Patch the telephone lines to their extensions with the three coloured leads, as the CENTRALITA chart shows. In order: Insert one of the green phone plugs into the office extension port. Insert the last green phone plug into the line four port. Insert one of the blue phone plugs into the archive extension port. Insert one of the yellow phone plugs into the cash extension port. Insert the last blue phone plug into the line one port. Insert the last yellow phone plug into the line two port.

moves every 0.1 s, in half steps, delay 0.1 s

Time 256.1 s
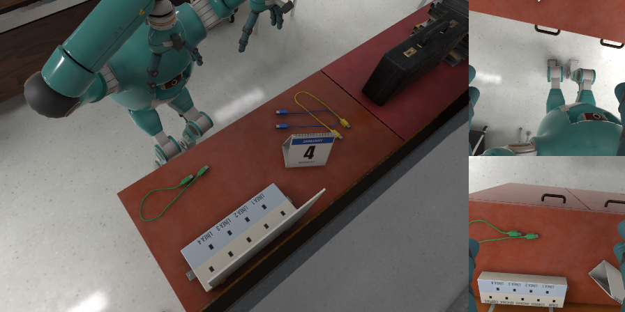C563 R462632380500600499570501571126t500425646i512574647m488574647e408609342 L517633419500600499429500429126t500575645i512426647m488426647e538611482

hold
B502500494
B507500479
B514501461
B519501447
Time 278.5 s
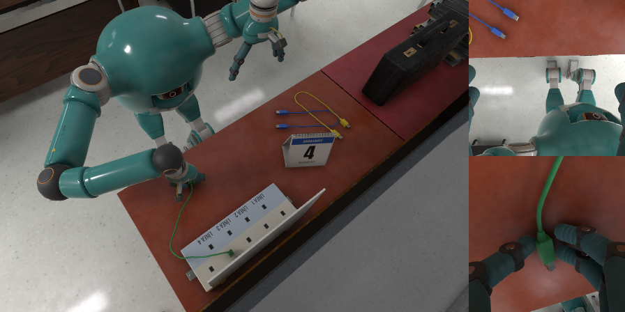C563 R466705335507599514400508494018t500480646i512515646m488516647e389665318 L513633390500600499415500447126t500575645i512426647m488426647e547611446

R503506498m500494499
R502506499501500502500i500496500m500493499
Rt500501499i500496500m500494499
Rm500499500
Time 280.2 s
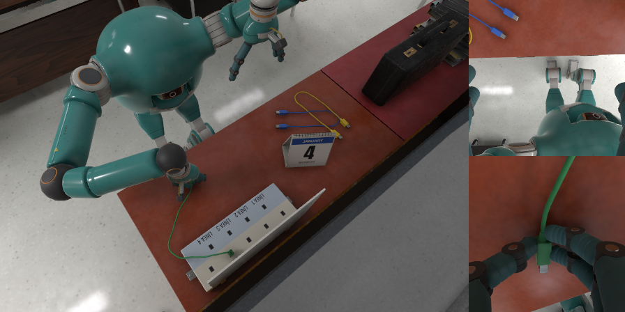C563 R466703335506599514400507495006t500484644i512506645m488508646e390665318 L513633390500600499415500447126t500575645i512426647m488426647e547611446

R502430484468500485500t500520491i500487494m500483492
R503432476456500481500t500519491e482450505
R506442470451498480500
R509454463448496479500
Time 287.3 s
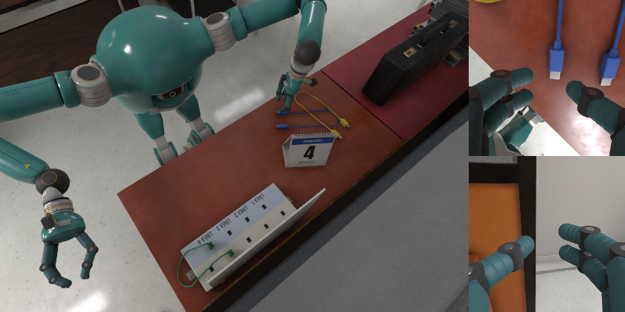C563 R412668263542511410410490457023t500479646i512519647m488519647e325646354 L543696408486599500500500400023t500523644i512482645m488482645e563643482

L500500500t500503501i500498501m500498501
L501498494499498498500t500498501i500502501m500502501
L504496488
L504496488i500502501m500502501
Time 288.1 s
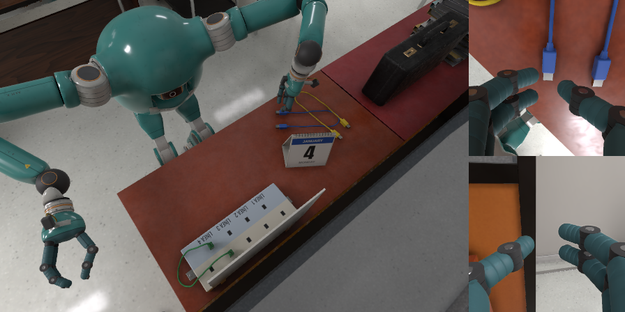C563 R412668263542511410410490457023t500479646i512519647m488519647e325646354 L544695406487599500501500400014t500517645i512486646m488486646e563643480

L507506503496498501500i500498501m500498501
L516512509488498501500
L519516514486500500500
L516518513486500500500
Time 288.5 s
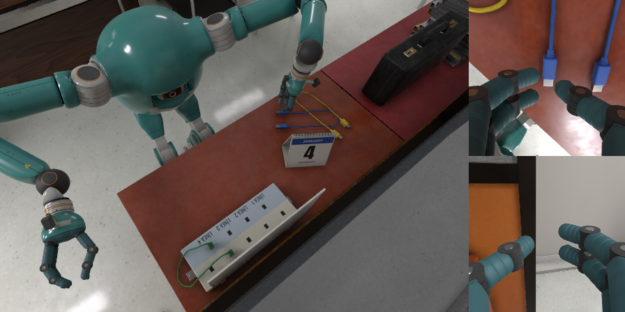C563 R413668263542511410410490457023t500479646i512519647m488519647e325646354 L546697407486599493501493400015t500516645i512485647m488485647e562644486

L513518508484500501500
L509518506484500501500
L506520506488500501500
L502524503494500499500
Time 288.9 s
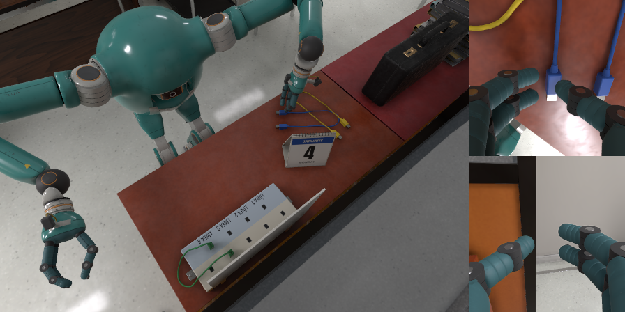C563 R412668263542511410410490457023t500479646i512519647m488519647e325646354 L549701408486597483501483401015t500517645i512484647m488484647e559646494

L501520497
L499510491
L501510490503500501500t500502501
L501510487507500500500t500504502
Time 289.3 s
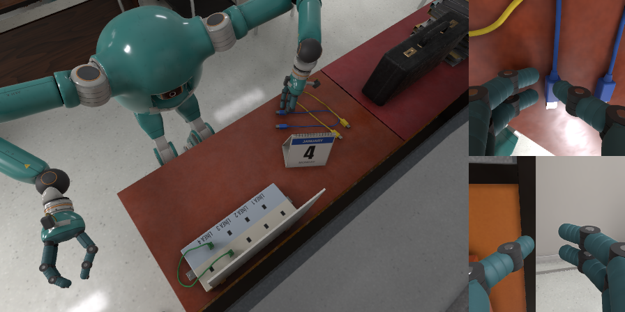C563 R412668263542511410410490457023t500479646i512519647m488519647e325646354 L549703407486597482501482402012t500514644i512484647m488484647e559646494

L499512488512500499500
L499512491513500501500t500505503
L499512496513500501500t500504503
L501508497513500501500t500501501
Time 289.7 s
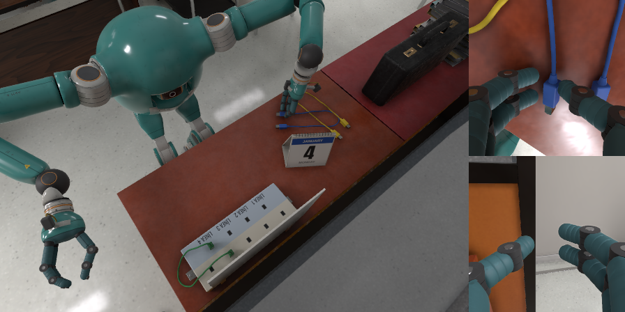C563 R412668263542511410410490457023t500479646i512519647m488519647e325646354 L549704405486598489501489401017t500519647i512486646m488484647e562645487

L501506494t500494500i500504501m500506500
Lt500491499i500504501
L501504497t500494499m500506500
Lt500499498i500504500m500500499
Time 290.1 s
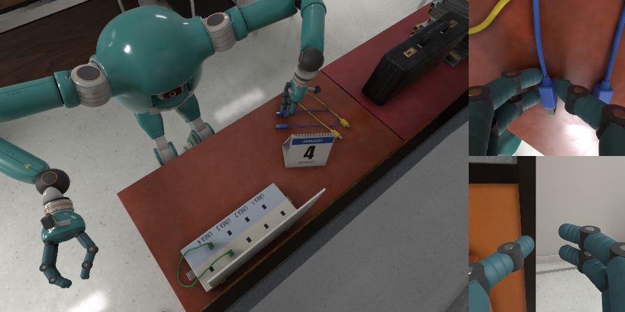C563 R412668263542511410410490457023t500479646i512519647m488519647e325646354 L549704405486599492501492400010t500515647i512488646m488487647e562645485

Lt500489496i500505498m500508497
Lt500477490i500514494m500517493
Lt500468483i500521490m500524489
Lt500469481i500522489m500525487
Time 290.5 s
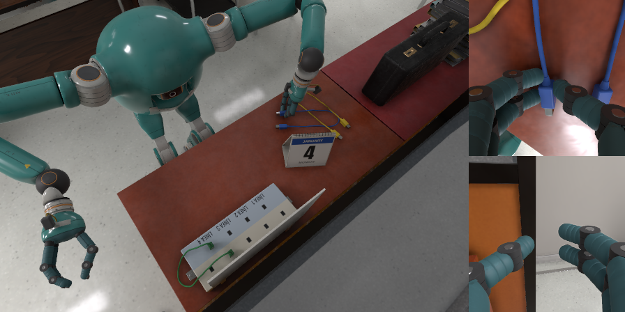C563 R412668263542511410410490457023t500479646i512519647m488519647e325646354 L549705405486599492501492400006t500512646i512489646m488488647e563645484

hold
hold
L493476497491504497500
L483446492478508493500
L463428481468518492500t500472484i500520491m500524489
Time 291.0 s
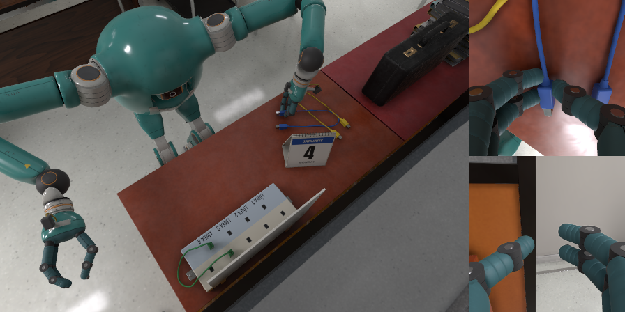C563 R413668263542511410410490457023t500479646i512519647m488519647e325646354 L548701404488598488499487401006t500512645i512489646m488488647e561645487

L447426471465528494500t500478488i500515493m500519491
L428434457461538502500t500478489m500519492
L412444448457546512500t500475486i500518492m500521490
L405458443456550520500t500476488i500517493m500520491
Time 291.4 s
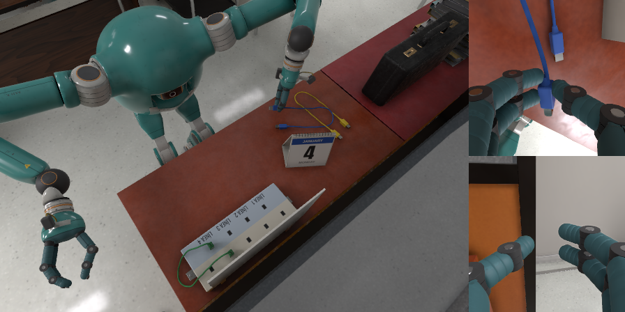C563 R412668263542511410410490457023t500479646i512519647m488519647e325646354 L535686396484592465477462410006t500512646i512489646m488488647e560644490

L400468439456550524500t500474485i500519491m500522489
L399476438459548525500t500471483i500521490m500524488
L396480434460544527500t500470482i500522489m500525487e512490449
L395486433462540525500e513484436
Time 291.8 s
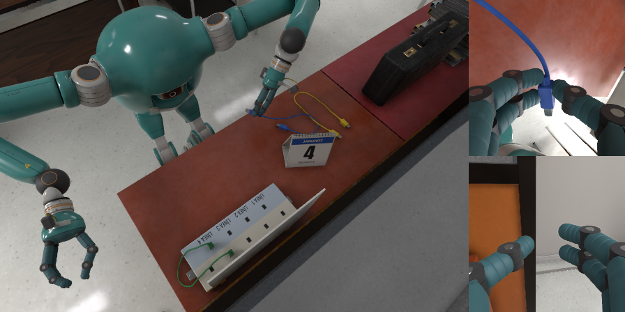C563 R412668263542511410410490457023t500479646i512519647m488519647e325646354 L516680385458576451460436435006t500512646i512489646m488488647e562643486

L392486432462536523500
L395490433464530519500
L396492430464524519500
L395490428464520514500
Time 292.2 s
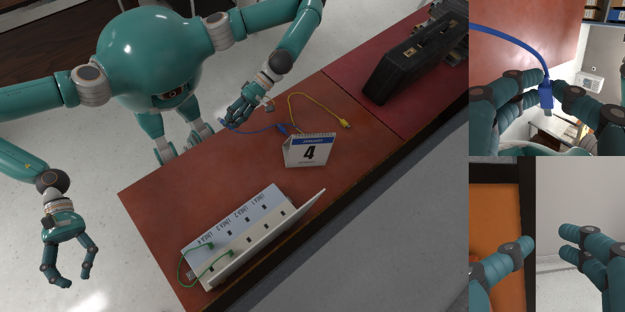C563 R412668263542511410410490457023t500479646i512519647m488519647e325646354 L490675369432551447458414470006t500512646i512489646m488488647e565641463

L395490428464514512500
L394490427464510507500
L395490426463506503500
L396490423465500497500
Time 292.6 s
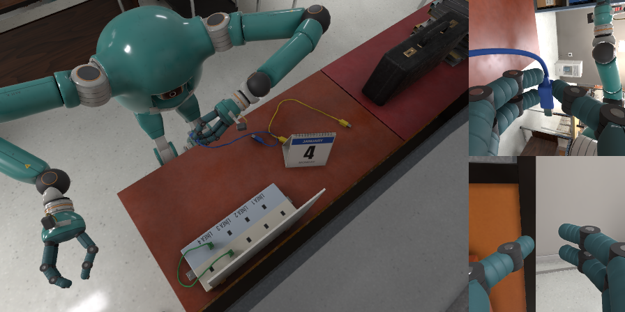C563 R412668263542511410410490457023t500479646i512519647m488519647e325646354 L470673356424534445463407494006t500512646i512489646m488488647e564642444

L396490423464496493500e401402381
L398490419462492487500e373396388
L405492414463484481500e358412398
L416490407463478474500e358436412
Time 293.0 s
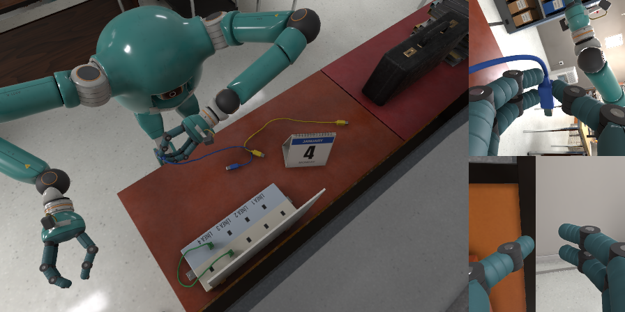C563 R412668263542511410410490457023t500479646i512519647m488519647e325646354 L446670337427521435456412521006t500512646i512489646m488488647e537621414

L436494401464470471500e369464426
L484498403469462468500e395478450
L533502413474454464500e425484473
L575504436479450461500e454482492
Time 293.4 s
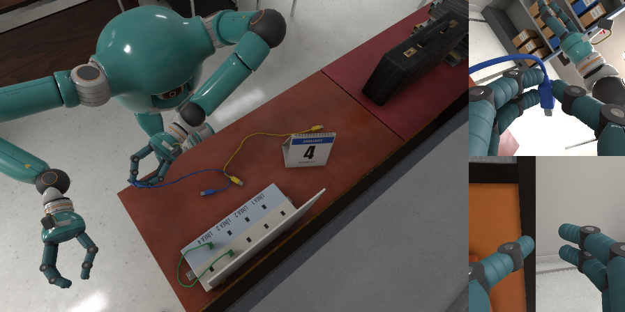C563 R412668263542511410410490457023t500479646i512519647m488519647e325646354 L436669319445517418437428528006t500512646i512489646m488488647e519616403

L598508456486450457500e474484501
L607508472492452452500e486486504
L607508480495452448500e488494501
L602510483499454448500e488504493
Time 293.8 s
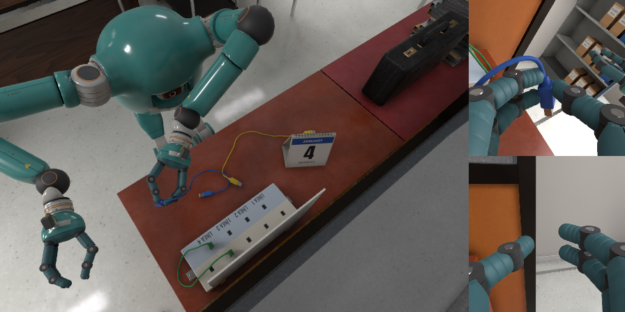C563 R412668263542511410410490457023t500479646i512519647m488519647e325646354 L459670308487518403409459504006t500512646i512489646m488488647e512613403

L597512484505454449500e490514485
L593512481507452450500e492528474
L589516479510452453500e490540466
L589522475511450459500e474540464
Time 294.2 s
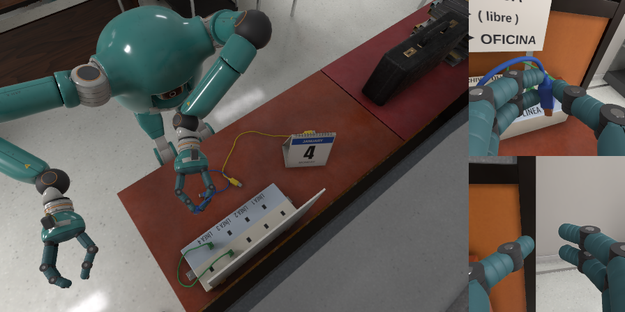C563 R412668263542511410410490457023t500479646i512519647m488519647e325646354 L481672304528519406405495471006t500512646i512489646m488488647e510619398

L590524469511450466500t500473484i500519491m500523489
L587528464509452477500t500470482i500522490m500525488
L582534460504456488500i500522489
L566536458499464498500
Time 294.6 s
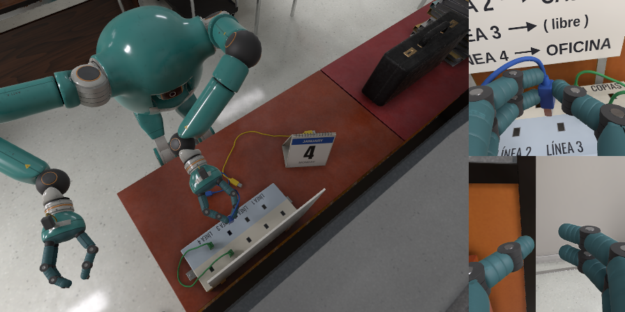C563 R412668263542511410410490457023t500479646i512519647m488519647e325646354 L498676299559516421420516443006t500512646i512489646m488488647e504626392

L548534461495472503500
L525520476495484503500
L509506492t500473484i500519491m500523489
Lt500478488i500515493m500519491
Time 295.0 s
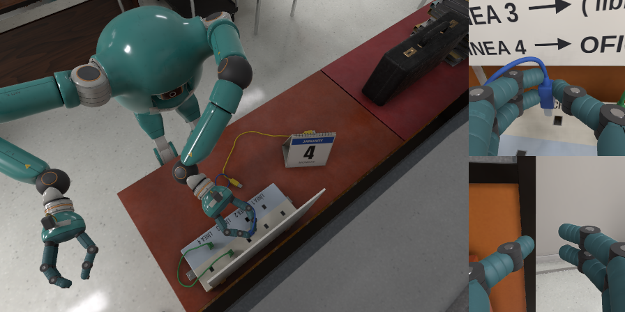C563 R412668263542511410410490457023t500479646i512519647m488519647e325646354 L509683292575515435434515427006t500512646i512489646m488488647e500638385

Lm500519492
hold
hold
hold
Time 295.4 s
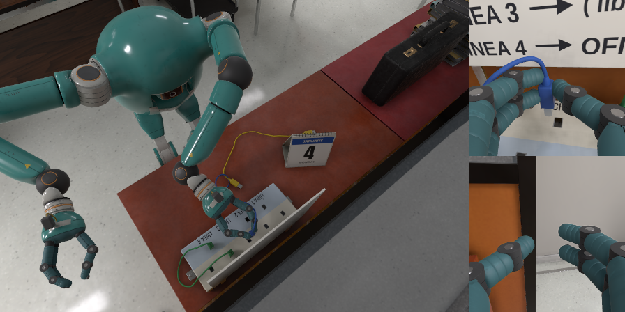C563 R412668263542511410410490457023t500479646i512519647m488519647e325646354 L509683292575515435433515427006t500512646i512489646m488488647e500638386

hold
hold
hold
hold
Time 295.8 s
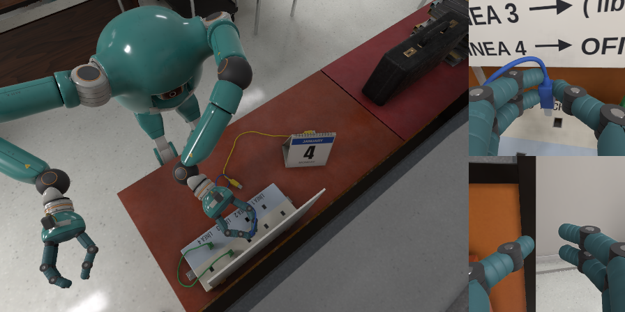C563 R412668263542511410410490457023t500479646i512519647m488519647e325646354 L509683292575515435433515427006t500512646i512489646m488488647e500638386

hold
L496510493
L492518488497500499500
L493522490
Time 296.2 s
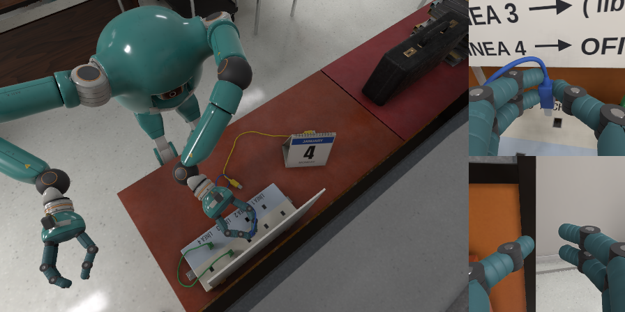C563 R412668263542511410410490457023t500479646i512519647m488519647e325646354 L509683291575515435433515427006t500512646i512489646m488488647e500639385

L497520495499502498500
L499518498
L502516499
L502514499
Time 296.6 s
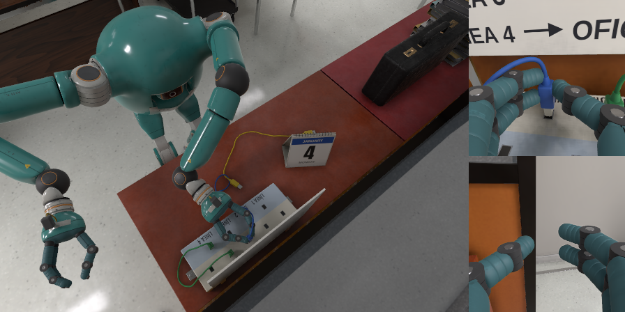C563 R412668263542511410410490457023t500479646i512519647m488519647e325646354 L508688290574513434433514427006t500512646i512489646m488488647e498643384

L500514500
Lt500476488i500516493m500520491
Lt500474485i500518491m500522489
Lt500471483i500521490m500524488
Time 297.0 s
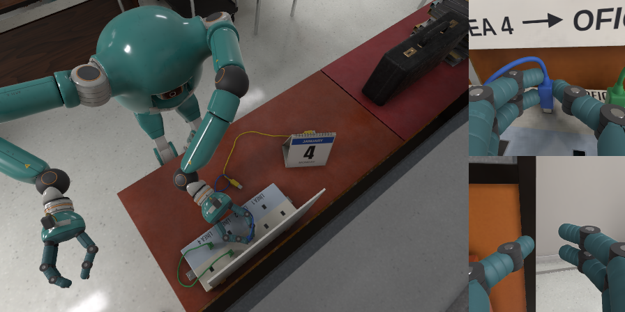C563 R412668263542511410410490457023t500479646i512519647m488519647e325646354 L508690290574513434433514427006t500512646i512489646m488488647e498644383

Lt500470482i500522489m500525487
L499506498
L499510498
L500516500
L500520500
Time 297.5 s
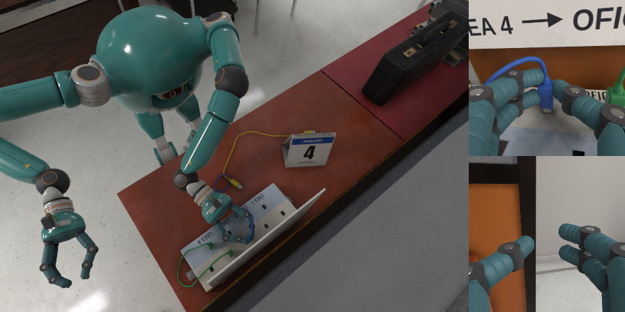C563 R412668263542511410410490457023t500479646i512519647m488519647e325646354 L508690290574513434433514427006t500512645i512489646m488488647e498645383

L500522500
L499522498
L499518498
hold
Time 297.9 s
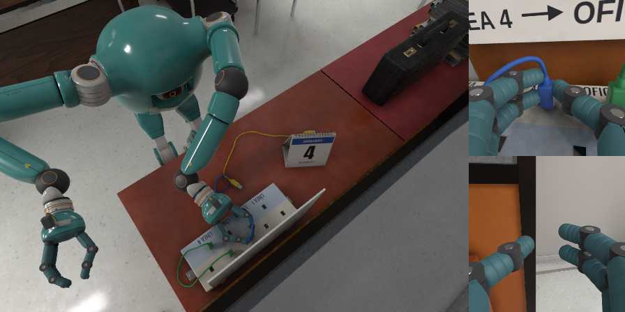C563 R412668264542511410410490457023t500479646i512519647m488519647e325646354 L508691290574512434433514427006t500512645i512489646m488488647e498646383

hold
L499510498t500473484i500519490m500523489
L499504498t500486493i500509496m500511495
L499502498t500502499i500496500m500498499
Lt500508500i500492501m500493500
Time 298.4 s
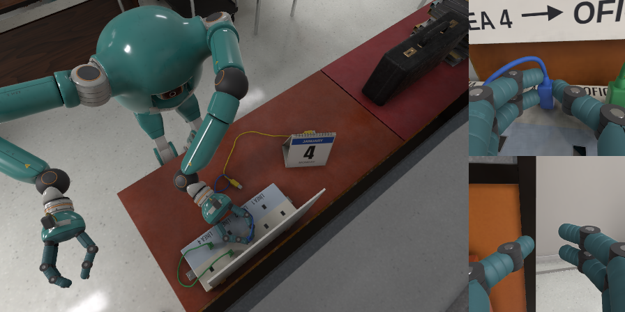C563 R412668263542511410410490457023t500479646i512519647m488519647e325646354 L508691290574513434433514427007t500512645i512488646m488487647e498646383

Lt500509500i500492501m500493500
Li500493501m500494500
Lt500503500i500497500m500498500
hold
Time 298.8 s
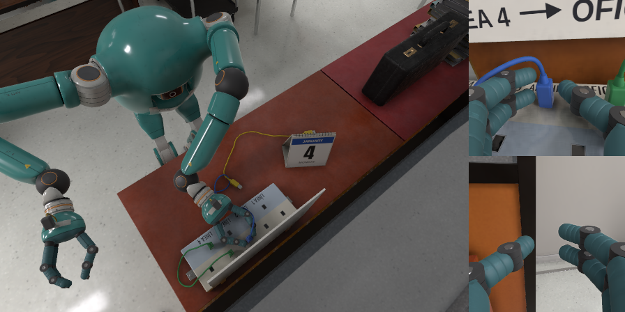C563 R412668263542511410410490457023t500479646i512519647m488519647e325646354 L508692289574513434433514427023t500521645i512481647m488480647e498646383

R502500503t500502500i500499500 L499498503t500499500m500501500
R519504514503500498500t500507498i500495499m500495499 L487490516
R539506529511500491500t500503500i500497500m500497500 L471480529
R560506544527504475500t500507497i500494498m500494498 L454464543501500497500
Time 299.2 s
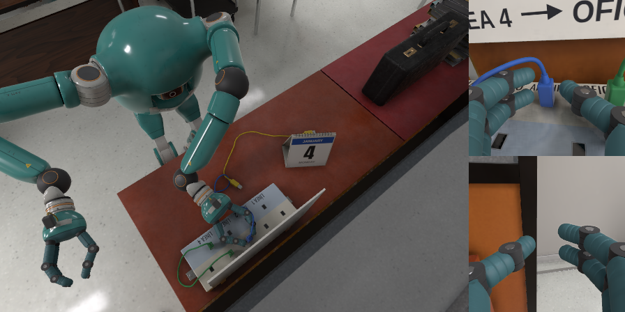C563 R415669265542512410410492457017t500483645i512517646m488517646e326646352 L506690292574513434433514427022t500520645i512481646m488481647e498643384

R578508556546508460500t500499500i500500501m500499500 L453452555503498493500e483442518
R589512566561516450500i500501500m500501500 L493452569511498483500e501430526
R591512569571522444500m500502501 L544462581518500473500
R596512568573528444500t500499501i500501500 L578472585522500468500i500501500
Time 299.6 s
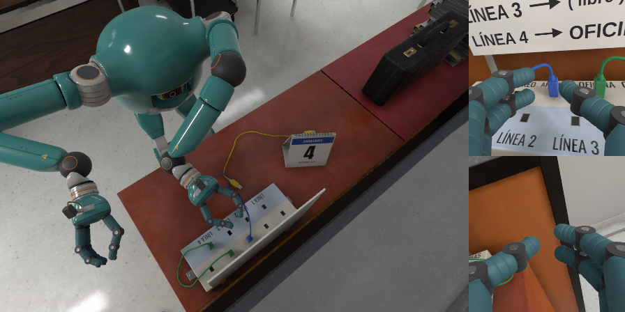C563 R431671278541531414411534469015t500484645i512515646m488515646e336645341 L501681305575510435435524428022t500520645i512480646m488481647e499629389

R595512567574536446500 L590478584521500470500e571456539
R592514566572542450500 L595482581515498476500e581468542
R592514566571548451500e607478448 L596484580509498482500
R592516566569554456500e614476458 L594484579e586474558
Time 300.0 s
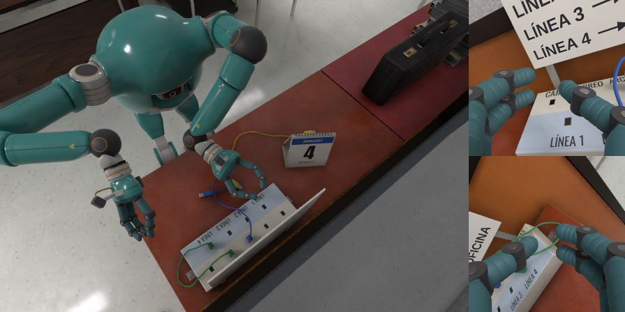C563 R448674291537556426427567514016t500483645i512516646m488516647e351643331 L518676320576504436441544433022t500520645i512481646m488481647e511622396

R592514566567558460500 L594482579500500500500e604486570
R592518566566564466500 L596486580497498509500e620502586
R591518564566568468500 L595486578489498517500e627516605
R591522564563572475500 L595486578483500525500e618520623
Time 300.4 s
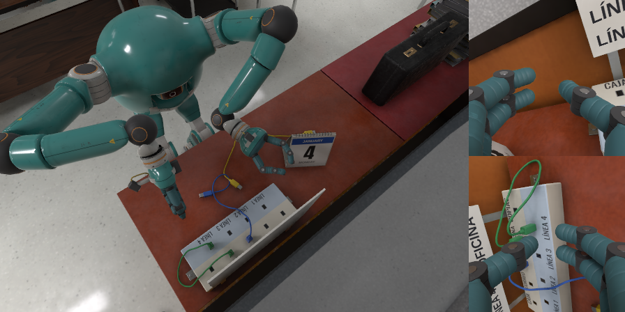C563 R470678308528581449472558577016t500483646i512516646m488516647e383638323 L541673340577504436441544432022t500520645i512481646m488481647e539619417

R591524564560576482500 L595482578481500529500e601520642
R591526564556580487500 L589484573481498529500e590538647
R589532561553580493500 L579488565483498525500e579562644
R584538557545570496500 L566490552488500518500e554560620
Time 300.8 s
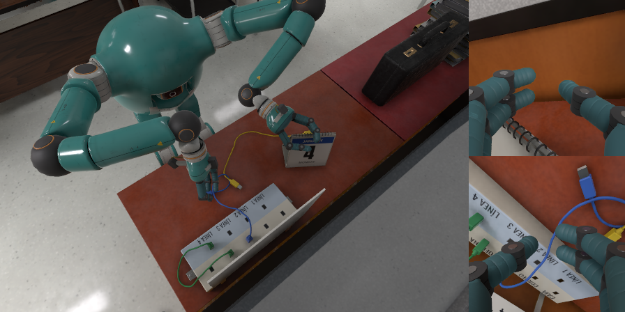C563 R489684322517595475528519594016t500483646i512516646m488516647e409640324 L560670356575512435434521428022t500520645i512481646m488481647e558627448

R576544553534554501500 L550492539e530544588
R554546538520532501500 L526494521498500501500e513524544
R533544524507514500500
R516528509
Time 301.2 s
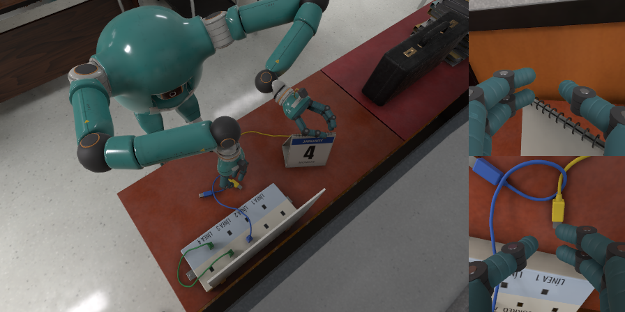C563 R502693333510599492558501581016t500483646i512516646m488516647e423645328 L568668363574514434433514427022t500520645i512481646m488481647e562633460

hold
R500500500
hold
R498500501
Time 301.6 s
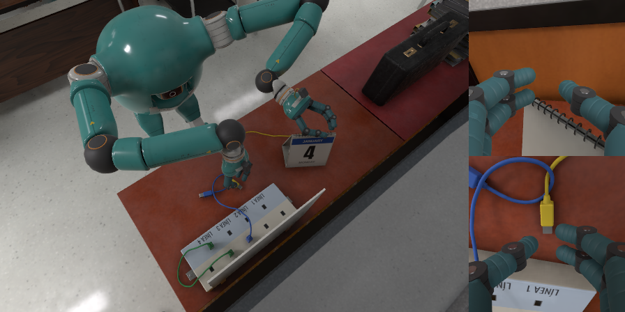C563 R504696333511599491559501581016t500483646i512516646m488516647e423645328 L568668363574513434433515427022t500520645i512481646m488481647e562633460

R495508511495496503500
R493514522490492507500
R491518526487492509500
R493518522487492509500
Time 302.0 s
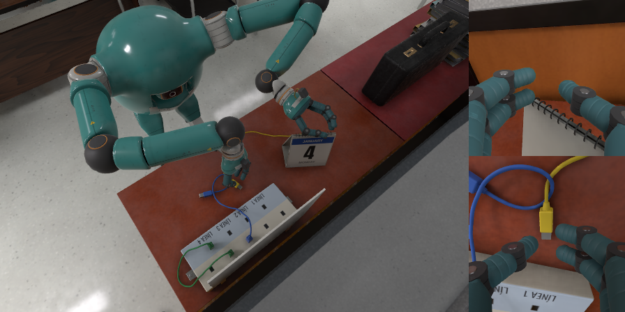C563 R502698336508599487556506583016t500483646i512516646m488516647e424645329 L568668362574513434433515427022t500520645i512481646m488481647e562633460

R494520516488490508500
R496520512488492508500
R499524506492496506500
R501522502
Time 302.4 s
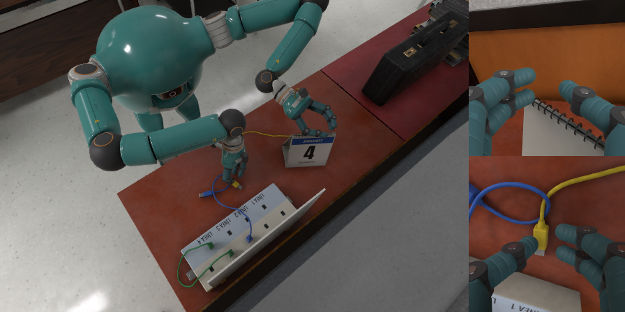C563 R501702339504598478550517585016t500483646i512516646m488516647e427646330 L568668362574513434433515427022t500520645i512481646m488481647e562633460

R497518495
R494508492
R492508488503500498500
R492508488507500496500t500498501
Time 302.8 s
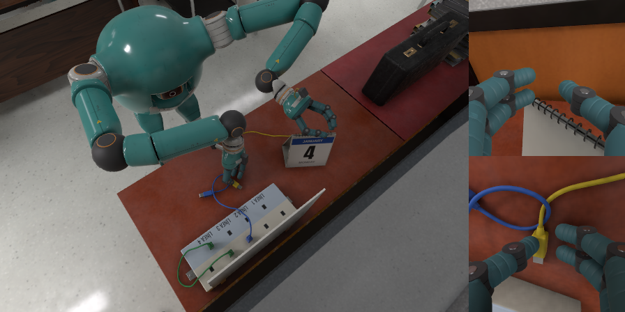C563 R501704339504597478550518585015t500484645i512516646m488516647e427647330 L568668363574513434433515427022t500520645i512481646m488481647e562633460

R493510490509500496500
R497510492511500495500
R497508492511500495500
R497506495508500494500
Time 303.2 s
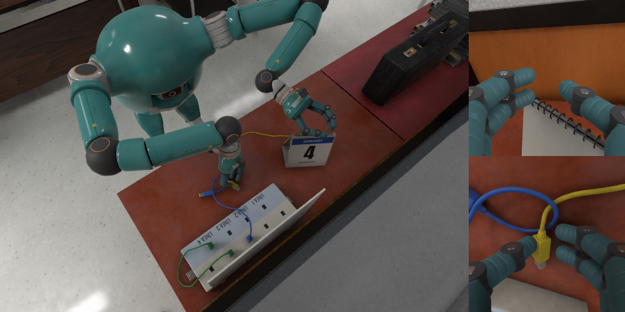C563 R500705337507598484550510586017t500482646i512516646m488516647e422649327 L568668362574513434433515427022t500520645i512481646m488481647e562633460

R497504495505500497500
Rt500501500
R499502498
Rt500505500i500497501m500496500
